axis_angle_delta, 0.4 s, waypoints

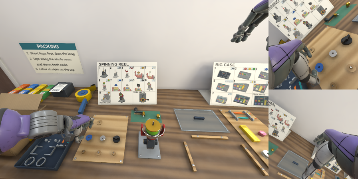R 530 -325 458, 0 0 -100, 100 0 0, 96, tips 15 -12 123, 21 106 124, 4 106 125, -13 107 122. L 463 250 55, 0 0 -100, -97 25 0, 27, tips 16 -18 107, 16 -76 107, 6 -44 74, -10 -40 67. Base. Head 3 34. Camera 180 4 515, 82 4 -56, 5 -100 0

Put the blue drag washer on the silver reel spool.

right position: 0.0 0.0 0.0
left position: 0.1 0.0 -2.0; gripper: 2.7; thumb: 0.1 0.0 0.0; index: 0.0 0.1 0.0; middle: 0.0 0.0 0.0; ring: 0.0 0.0 0.0
base: 0.0 0.0 0.0
head: 0.0 0.1
